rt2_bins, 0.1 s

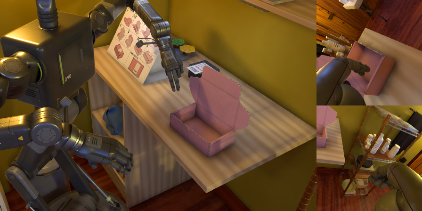R 372 -280 1130, 8 24 -97, 91 38 17, 80, tips 15 -1 124, 21 94 126, 4 95 126, -13 95 122, -28 96 107. L 326 316 1055, 18 15 -97, -61 79 1, 96, tips 15 12 123, 24 -104 125, 6 -106 126, -10 -40 66, -21 -39 60. Base. Camera 725 -837 1797, -30 76 -58, 92 39 4

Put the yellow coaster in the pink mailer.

0 128 128 128 128 128 128 43 128 128 128 128 128 128 128 128 128 128 128 128 128 128 128 125 138 129 126 127 142 0 128 128 128 128 128 128 128 128 128 128 128 128 128 128 128 128 128 128
